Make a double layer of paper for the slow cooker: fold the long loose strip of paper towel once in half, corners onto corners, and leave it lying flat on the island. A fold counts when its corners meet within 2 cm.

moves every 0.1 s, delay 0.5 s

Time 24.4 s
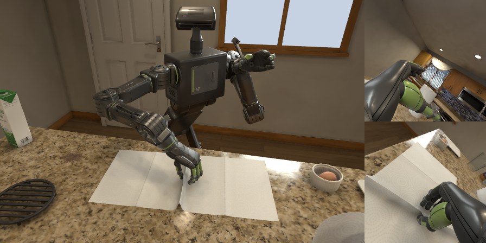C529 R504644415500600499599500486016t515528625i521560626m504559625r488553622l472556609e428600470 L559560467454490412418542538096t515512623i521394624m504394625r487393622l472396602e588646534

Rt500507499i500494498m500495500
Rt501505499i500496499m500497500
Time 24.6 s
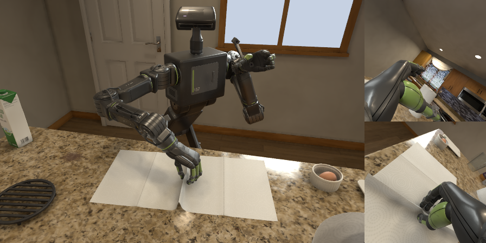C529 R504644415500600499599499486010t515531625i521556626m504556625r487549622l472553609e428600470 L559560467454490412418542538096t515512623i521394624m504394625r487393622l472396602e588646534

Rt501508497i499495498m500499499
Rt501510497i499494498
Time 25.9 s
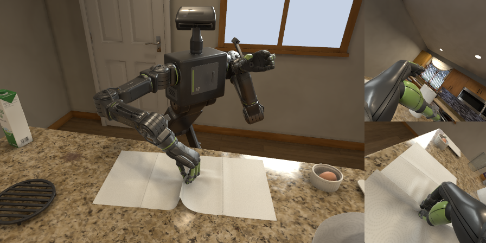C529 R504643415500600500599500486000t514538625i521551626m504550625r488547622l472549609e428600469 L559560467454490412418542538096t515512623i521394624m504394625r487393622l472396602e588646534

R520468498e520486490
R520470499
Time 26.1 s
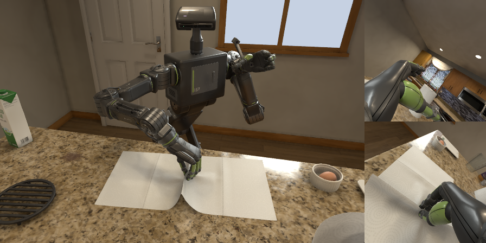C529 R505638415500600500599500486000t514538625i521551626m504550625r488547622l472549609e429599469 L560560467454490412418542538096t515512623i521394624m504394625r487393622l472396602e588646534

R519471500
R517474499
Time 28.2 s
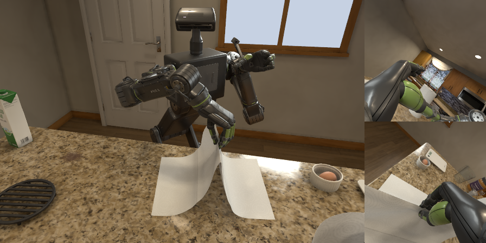C529 R533599411499600502599501484000t514538625i521551626m504550625r488547622l472549609e464578459 L559560467454490412418542538096t515512623i521394624m504394625r487393622l472396602e588646533

R438557507501500499500
R433551510500500498500
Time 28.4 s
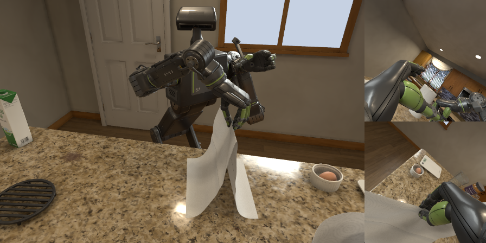C529 R536586411500600502598501482000t514538625i521551626m504550625r488547622l472549609e467573460 L560560467454490412418542538096t515512623i521394624m504394625r487393622l472396602e588646534

R430538512499499496500
R428535513498499491500
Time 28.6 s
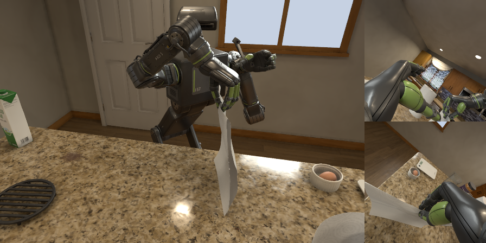C529 R525576413501600502598499481000t514538625i521551626m504550625r488547622l472549609e462569462 L560560468454490412418542538096t515512623i521394624m504394625r487393622l472396602e587646534

R427541512498500486500
R435557510498500487500
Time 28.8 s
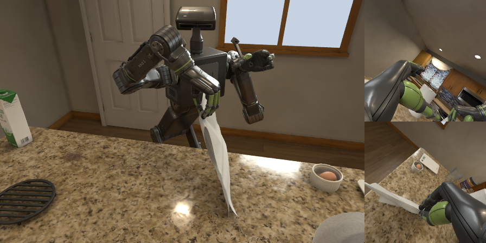C529 R512585413500600502598500481000t514538625i521551626m504550625r488547622l472549609e449577462 L559560467454490412418542538096t515512623i521394624m504394625r487393622l472396602e587646534

R446570507499500491500
R449557507498500489500
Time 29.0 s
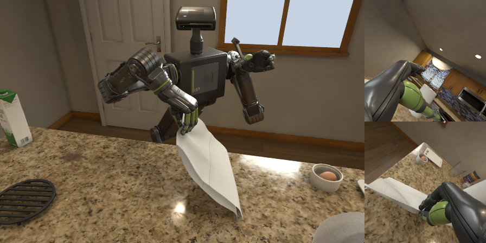C529 R497597415502600502598499480000t514538625i521551626m504550625r488547622l472549609e433586467 L559560466454490412418542538096t515512623i521394624m504394625r487393622l472396602e588646534

R445535508497500484500e486503524 Le499499499
R449524508496500483500
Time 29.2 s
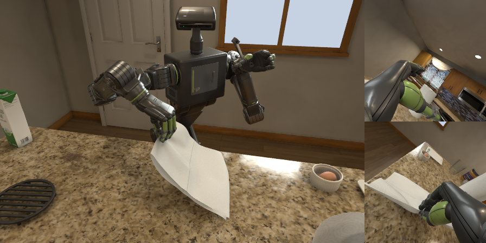C529 R478607418511599500598489481000t514538625i521551626m504550625r488547622l472549609e414595482 L560560467454490412418542538096t515512623i521394624m504394625r487393622l472396602e588646534

R461523507496499485500
R478516505498499491500
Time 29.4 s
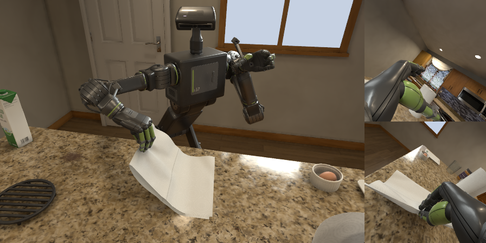C529 R464621419521598499596480481000t514538625i521551626m504550625r488547622l472549609e407596491 L559560467454490412418542538096t515512623i521394624m504394625r487393622l472396602e588646534

hold
hold
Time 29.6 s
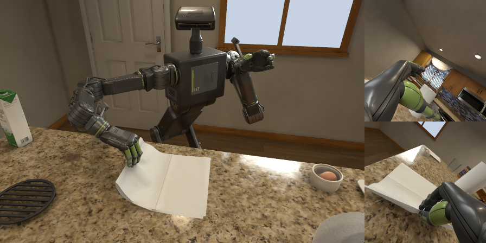C529 R453633420530595497594470481000t514538625i521551626m504550625r488547622l472549609e403597497 L559560467454490412418542538096t515512623i521394624m504394625r487393622l472396602e588646534

hold
R501498501
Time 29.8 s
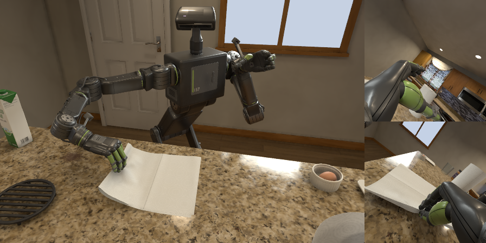C529 R442638421542590494589457482000t514538625i521551626m504550625r488547622l472549609e402597498 L559560467454490412418542538096t515512623i521394624m504394625r487393622l472396602e588646534

hold
hold
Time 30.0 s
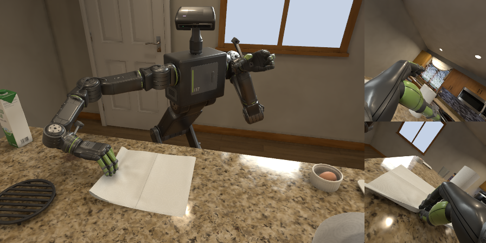C529 R439641422547588493586453483000t514538625i521551626m504550625r488547622l472549609e402597498 L559560467454490412418542538096t515512623i521394624m504394625r487393622l472396602e588646534

hold
hold
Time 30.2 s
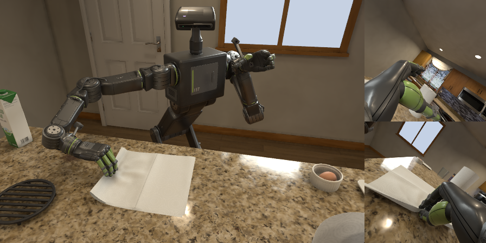C529 R439641422547588494586453483000t514538625i521551626m504550625r488547622l472549609e403597498 L559560467454490412418542538096t515512623i521394624m504394625r487393622l472396602e588646534

R501497502
R501495502t501504499i500498499m500502500r500504500l499503501
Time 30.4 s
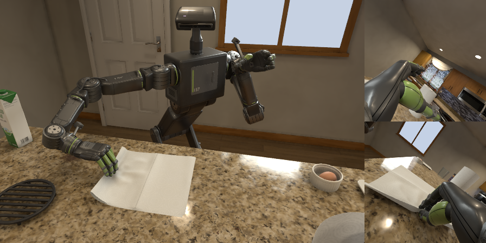C529 R439641422547588494586453483000t514538625i521551626m504550625r488547622l472549609e403598498 L559560467454490412418542538096t515512623i521394624m504394625r487393622l472396602e588646534

R501494501t501494500i500509501m500512501r499511500l498512501
R500495501t501485500i500519500m500520501r499521500l500523501
R500495501t500483500i500520500m500515500r500522501l501519500
R500494502i500513499m500511500r501514500l501510499
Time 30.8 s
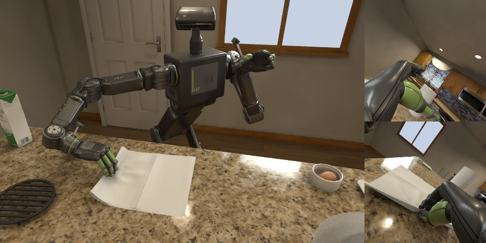C529 R439641422547588494587453483000t514538625i521551626m504550625r488547622l472549609e403598498 L559560467454490412418542538096t515512623i521394624m504394625r487393622l472396602e588646534

R495492504499500501500r501506499l501505499
R490488506499501502500m500503500
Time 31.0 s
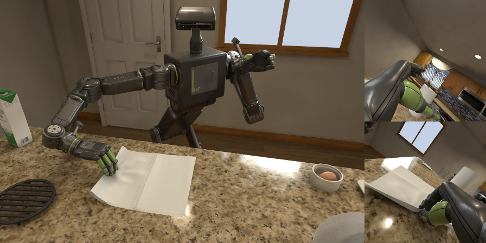C529 R439640422547588494587453483000t514538625i521551626m504551625r488548622l472550609e402597498 L559560467454490412418542538096t515512623i521394624m504394625r487393622l472396602e588646534

R488481508498501506500
R489476510496501510500
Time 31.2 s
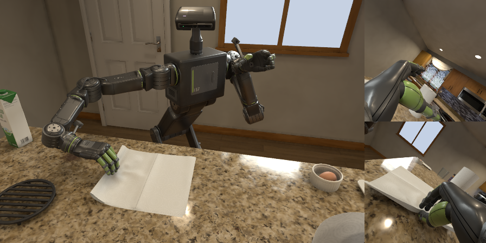C529 R439639422547588494587453483021t515529625i521564626m504565626r487563622l471567611e403597498 L559560467454490412418542538096t515512623i521394624m504394625r487393622l472396602e588646534

R494474512495502513500
R499474512495502514500
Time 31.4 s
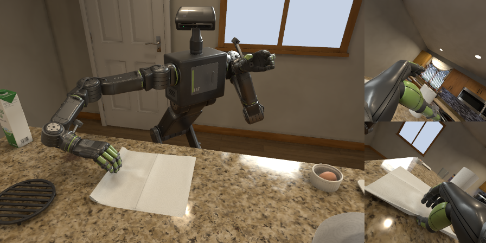C529 R439638422547588494587453483033t515522624i521571626m504569626r487572623l472572610e402597498 L559560467454490412418542538096t515512623i521394624m504394625r487393622l472396602e588646534

R503475511495502514500
R505477510494502514500
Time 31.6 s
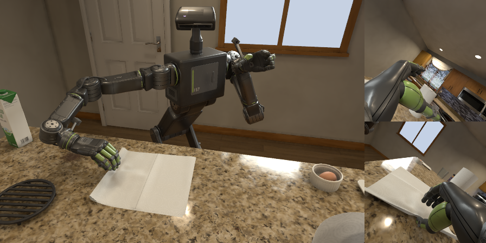C529 R437636422546589493587454483036t515521624i521572625m504572626r488573622l472574610e402597500 L559560467454490412418542538096t515512623i521394624m504394625r487393622l472396602e588646534

R506478510494502515500
R507479509495502515500
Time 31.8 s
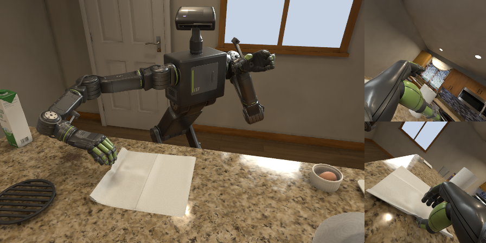C529 R434631424539592490590460484037t515521624i521572625m504572626r488573621l472575610e400596503 L559560467454490412418542538096t515512623i521394624m504394625r487393622l472396602e588646534

R507481508495502513500
R507483508495502511500
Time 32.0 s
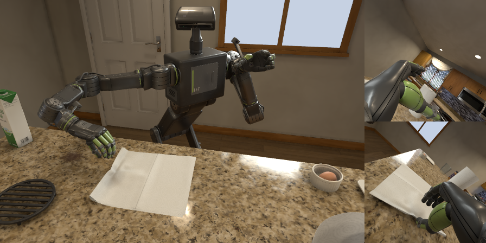C529 R433624427526595485595472484037t515521624i521572625m504572626r488573621l472575610e398595509 L559560467454490412418542538096t515512623i521394624m504394625r487393622l472396602e588646534

R506487507496502509500
R505490506498501508500
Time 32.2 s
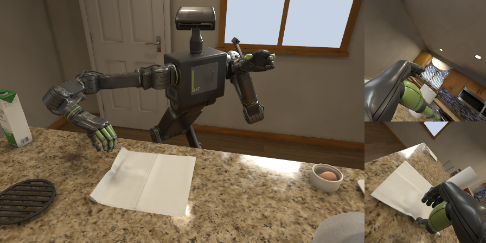C529 R433620429515597480597482483037t515521624i521572625m504572626r488573621l472575610e397594512 L559560467454490412418542538096t515512623i521394624m504394625r487393622l472396602e588646534

R503494504
R502497501499500501500
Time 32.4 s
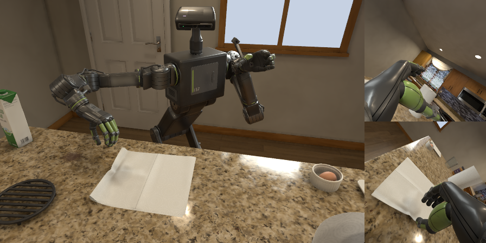C529 R434617430506597477598490482037t515521624i521572625m504572626r488573621l472575610e397594512 L559560467454490412418542538096t515512623i521394624m504394625r487393622l472396602e588646534

hold
hold
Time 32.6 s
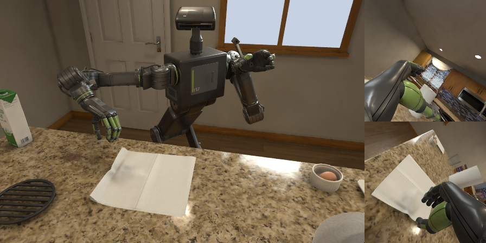C529 R435613432497596473598498481037t515521624i521572625m504572626r488573621l472575610e396593513 L559560467454490412418542538096t515512623i521394624m504394625r487393622l472396602e588646534

R502501498501506498500t500495500i500506500m500506500r500506500l500506500
R502503495502513497500t500483500i500517500m500518500r500516500l501514500
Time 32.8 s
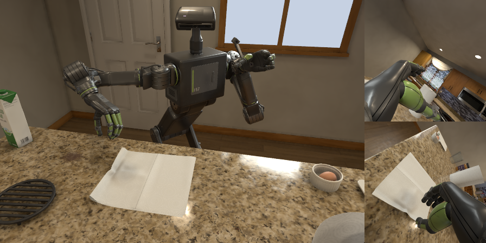C529 R436611433490595471598504480037t515521624i521572625m504572626r488573621l472575610e396592513 L559560467454490412418542538096t515512623i521394624m504394625r487393622l472396602e588646534

R503505492502520496500t500472500i500527500m500524501r500526500l499525494
R503507489502525495500t500473498i500526498m500526499r500526500l500522492e499501503
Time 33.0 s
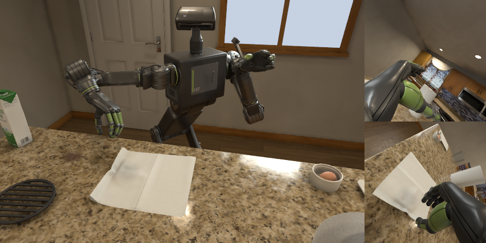C529 R436610433489595470598505480037t515521624i521572625m504572626r488573621l472575610e397592513 L559560467454490412418542538096t515512623i521394624m504394625r487393622l472396602e588646534

R503509488502528494500i500515498m500517499l501510496
R504510487502529494500r500507499l500507496
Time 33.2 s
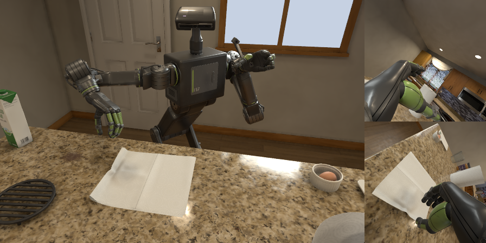C529 R436611433490595470598505480037t515521624i521572625m504572626r488573621l472575610e397592513 L559560467454490412418542538096t515512623i521394624m504394625r487393622l472396602e588646534

R503511487503530494500r500502500
R503511487503530493500
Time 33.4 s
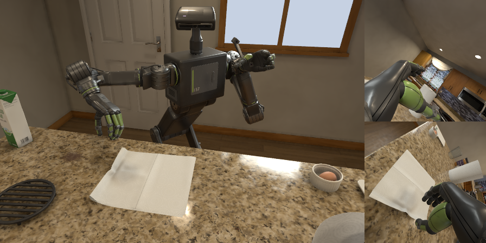C529 R436612431489596473596503471051t515514625i521580626m504580626r488580622l472582610e396592514 L559560467454490412418542538096t515512623i521394624m504394625r487393622l472396602e588646534

R504512487503530493500
R503513487502530493500
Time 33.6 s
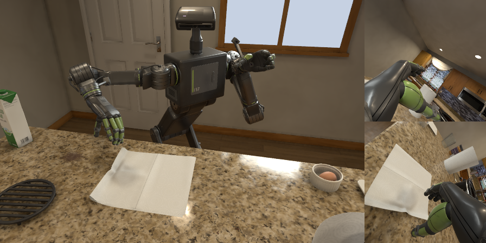C529 R437614428488597478586499448096t515491624i521603625m504602626r488603622l472600605e396592514 L559560467454490412418542538096t515512623i521394624m504394625r487393622l472396602e588646534

R503514487502530493500
R503514488503529494500
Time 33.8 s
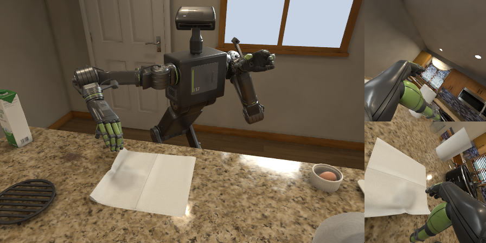C529 R437617425487598483572497430096t515488623i521606624m504606625r488606621l473603603e396590514 L559560467454490412418542538096t515512623i521394624m504394625r487393622l472396602e588646534

R503513489503527495500
R502511491502523495500
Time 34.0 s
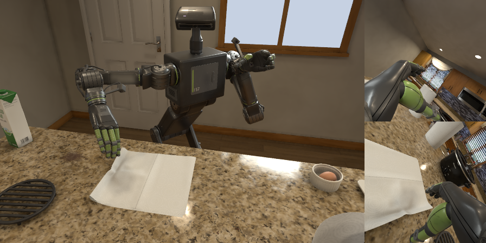C529 R438619423489599488558496419096t515488623i521606624m504606625r487607622l472604602e397590513 L559560467454490412418542538096t515512623i521394624m504394625r487393622l472396602e588646534

R501509493501518496500
R501507496501513498500
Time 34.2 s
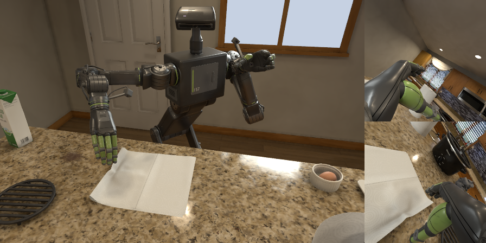C529 R438622420491599492538496407096t515488623i521605624m504606625r488607622l472605602e397589511 L559560467454490412418542538096t515512623i521394624m504394625r487393622l472396602e588646534

R501503499500507499500
hold
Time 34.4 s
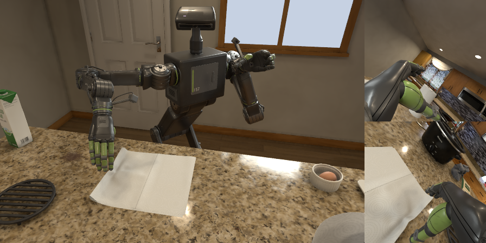C529 R439627417495600497511498401096t515488623i521605624m504606625r488607622l472605602e399590506 L559560467454490412418542538096t515512623i521394624m504394625r487393622l472396602e588646534

hold
hold
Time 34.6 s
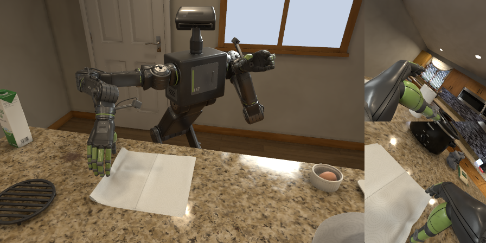C529 R440629414498600499495499400096t515488623i521605624m504606625r488607622l472605602e400591503 L559560467454490412418542538096t515512623i521394624m504394625r487393622l472396602e588646534

hold
hold
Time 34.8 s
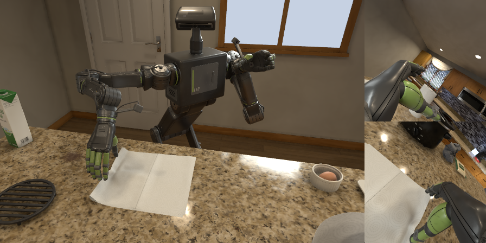C529 R440631413500600500486500401096t515488623i521605624m504606625r488607622l472605602e401591502 L559560467454490412418542538096t515512623i521394624m504394625r487393622l472396602e588646534

hold
hold
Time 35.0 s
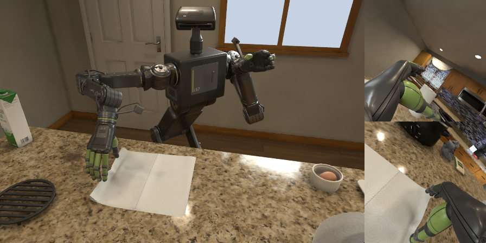C529 R440631413500600500485500401096t515488623i521605624m504606625r488607622l472605602e401591502 L559560467454490412418542538096t515512623i521394624m504394625r487393622l472396602e588646534

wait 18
R500501501
R497510502
R493520502
R493522503
R495519502
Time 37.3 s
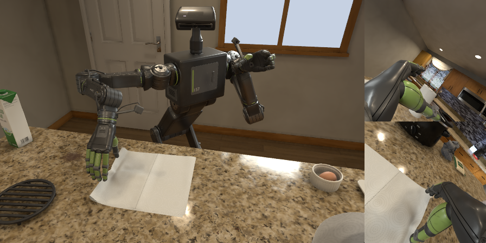C529 R440631413500600499486499401096t515488623i521605624m504606625r488607622l472605602e401591502 L559560467454490412418542538096t515512623i521394624m504394625r487393622l472396602e588646534

R497515502
R498512502
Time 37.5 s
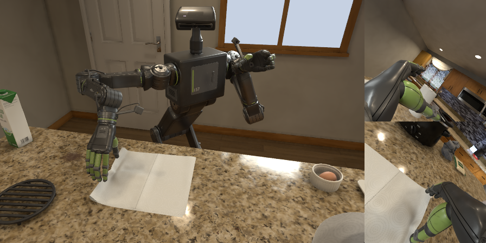C529 R440632413500600499486499401096t515488623i521605624m504606625r488607622l472605602e401591502 L559560467454490412418542538096t515512623i521394624m504394625r487393622l472396602e588646534

hold
R500500501
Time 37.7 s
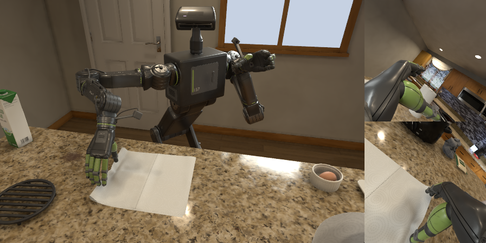C529 R438637414500600500486500401096t515488623i521605624m504606625r488607622l472605602e400590503 L559560467454490412418542538096t515512623i521394624m504394625r487393622l472396602e588646534

hold
hold
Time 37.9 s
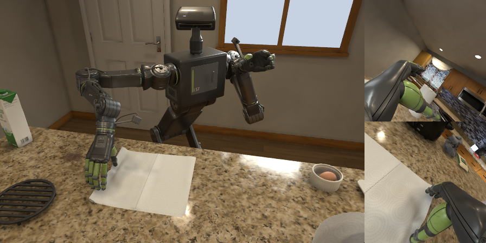C529 R437641414500600500486499401096t515488623i521605624m504606625r488607622l472605602e400590504 L559560467454490412418542538096t515512623i521394624m504394625r487393622l472396602e588646534

hold
hold
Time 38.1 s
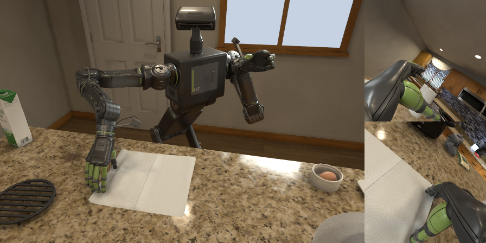C529 R436644414500600499486499401096t515488623i521605624m504606625r488607622l472605602e400590504 L559560467454490412418542538096t515512623i521394624m504394625r487393622l472396602e588646534

hold
R501492502
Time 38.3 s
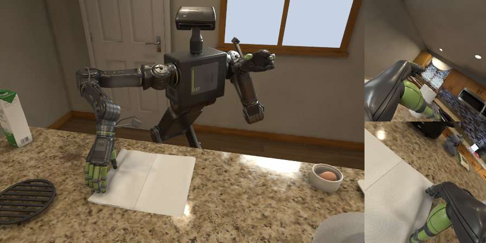C529 R436644414500600499486499401096t515487623i521605624m504606625r488607622l472605602e400590504 L559560467454490412418542538096t515512623i521394624m504394625r487393622l472396602e588646534

R500482502
R500470503498500500500e498503504
R499462507496500501500
R497455513493500503500
R496451517490500504500
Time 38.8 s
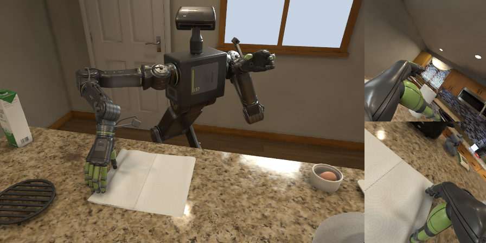C529 R436643414500600499486499401096t515487623i521605624m504607625r488607622l472605602e400590504 L559560467454490412418542538096t515512623i521394624m504394625r487393622l472396602e588646534

R495455519488500505500
R495463520487500505500
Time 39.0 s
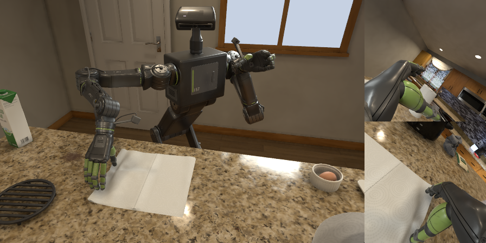C529 R436637414500600498485498401096t515487623i521605624m504607625r488607622l472605602e399590505 L559560467454490412418542538096t515512623i521394624m504394625r487393622l472396602e588646534

R495474517489500504500
R496482513491499503500
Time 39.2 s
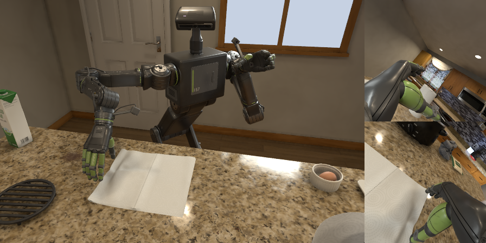C529 R436630416499600495486495401096t515487623i521605624m504607625r488607622l472605602e399590506 L559560467454490412418542538096t515512623i521394624m504394625r487393622l472396602e588646534

R499490508495499502500
hold
